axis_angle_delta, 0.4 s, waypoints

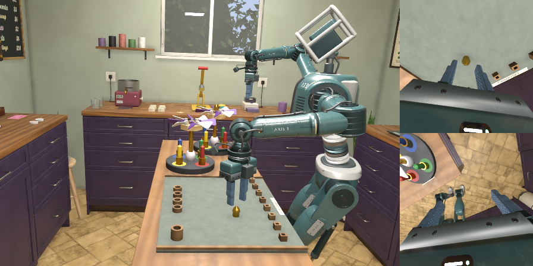R 383 -291 1139, 0 0 -100, 0 -100 0, 110. L 310 606 944, -2 1 -100, -57 -82 0, 42. Base. Camera 210 1521 1368, 23 -94 -24, -97 -24 4

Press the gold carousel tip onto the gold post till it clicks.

left position: -0.1 0.1 -3.7; rotation: 0.47 -0.88 0.10 0.6
base: 0.0 0.0 0.0
